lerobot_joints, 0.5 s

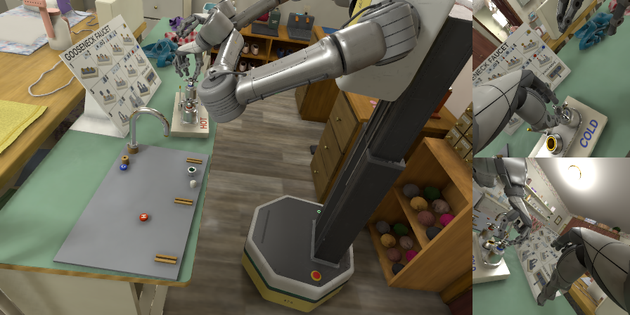R joints 59 66 -87 87 21 31 52, 698 -210 1031, 27 55 -79, 35 70 62, 104, tips 9 -10 133, 25 112 135, 6 113 135, -11 113 131. L joints 56 25 -66 105 25 -87 75, 637 -30 979, 0 0 -100, -99 13 0, 29, tips 14 -26 134, 26 -63 136, 7 -79 135, -11 -47 60. Torso joints 814. Base. Camera 266 935 1479, 11 -75 -66, -96 -25 12
{"right_j1.pos": 58.8, "right_j2.pos": 65.9, "right_j3.pos": -87.0, "right_j4.pos": 87.2, "right_j5.pos": 21.1, "right_j6.pos": 31.0, "right_j7.pos": 51.8, "right_grip.pos": 100, "right_thumb_x.pos": 8.8, "right_thumb_y.pos": -10.0, "right_thumb_z.pos": 133.1, "right_index_x.pos": 24.9, "right_index_y.pos": 112.3, "right_index_z.pos": 134.9, "right_middle_x.pos": 6.5, "right_middle_y.pos": 112.7, "right_middle_z.pos": 135.3, "right_ring_x.pos": -11.4, "right_ring_y.pos": 113.2, "right_ring_z.pos": 131.3, "left_j1.pos": 55.6, "left_j2.pos": 24.7, "left_j3.pos": -65.6, "left_j4.pos": 105.1, "left_j5.pos": 24.8, "left_j6.pos": -87.1, "left_j7.pos": 74.8, "left_grip.pos": 28, "left_thumb_x.pos": 14.5, "left_thumb_y.pos": -25.7, "left_thumb_z.pos": 134.0, "left_index_x.pos": 26.5, "left_index_y.pos": -63.4, "left_index_z.pos": 136.0, "left_middle_x.pos": 6.5, "left_middle_y.pos": -78.5, "left_middle_z.pos": 135.3, "left_ring_x.pos": -10.8, "left_ring_y.pos": -46.8, "left_ring_z.pos": 60.4, "t1.pos": 814.0, "forward.pos": 0.0, "left.pos": 0.0, "turn_left.pos": 0.0}

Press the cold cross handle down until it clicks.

{"right_j1.pos": 58.8, "right_j2.pos": 65.9, "right_j3.pos": -87.0, "right_j4.pos": 87.2, "right_j5.pos": 21.1, "right_j6.pos": 31.0, "right_j7.pos": 51.8, "right_grip.pos": 100, "right_thumb_x.pos": 8.8, "right_thumb_y.pos": -9.9, "right_thumb_z.pos": 133.1, "right_index_x.pos": 24.9, "right_index_y.pos": 112.2, "right_index_z.pos": 134.9, "right_middle_x.pos": 6.5, "right_middle_y.pos": 112.7, "right_middle_z.pos": 135.4, "right_ring_x.pos": -11.4, "right_ring_y.pos": 113.0, "right_ring_z.pos": 131.4, "left_j1.pos": 55.4, "left_j2.pos": 24.8, "left_j3.pos": -65.5, "left_j4.pos": 105.9, "left_j5.pos": 24.7, "left_j6.pos": -87.8, "left_j7.pos": 74.9, "left_grip.pos": 22, "left_thumb_x.pos": 15.3, "left_thumb_y.pos": -30.7, "left_thumb_z.pos": 134.0, "left_index_x.pos": 25.6, "left_index_y.pos": -64.0, "left_index_z.pos": 135.3, "left_middle_x.pos": 6.5, "left_middle_y.pos": -74.0, "left_middle_z.pos": 135.3, "left_ring_x.pos": -10.7, "left_ring_y.pos": -43.7, "left_ring_z.pos": 71.2, "t1.pos": 813.9, "forward.pos": 0.0, "left.pos": 0.1, "turn_left.pos": 0.0}
